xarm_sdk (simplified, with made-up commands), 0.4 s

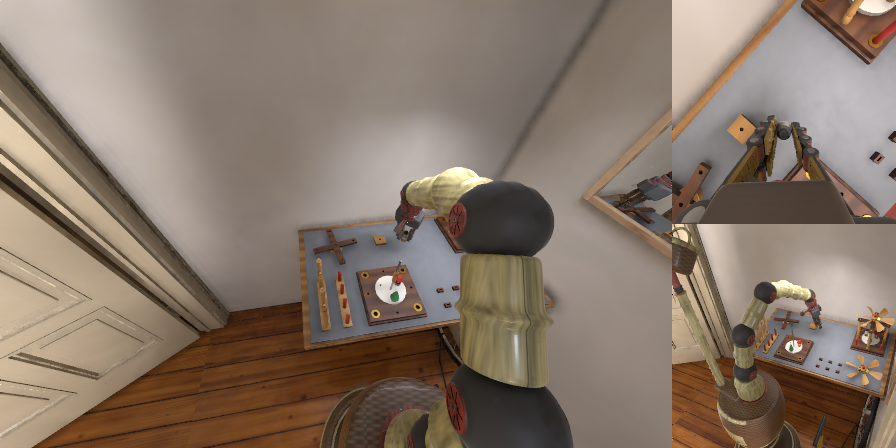R 675 -83 117, 21 -15 -97, -59 -81 -1, 23. Base. Camera 59 192 825, 69 1 -72, 2 -100 0
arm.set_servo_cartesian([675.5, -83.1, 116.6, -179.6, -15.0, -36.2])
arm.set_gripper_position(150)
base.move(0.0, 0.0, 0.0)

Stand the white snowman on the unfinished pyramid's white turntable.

arm.set_servo_cartesian([595.0, -20.3, 134.5, -179.9, -14.1, -60.8])
arm.set_gripper_position(0)
base.move(0.1, 0.0, 0.0)
